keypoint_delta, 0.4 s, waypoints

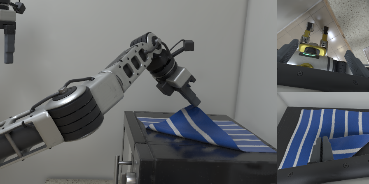R 162 175 955, 68 65 35, 46 0 -89, 2. L -368 93 956, 0 100 0, 78 0 -62, 110. Camera 536, 1 17 99, 100 -7 0

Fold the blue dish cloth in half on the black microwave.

R459523618464498542480499542 L499500500
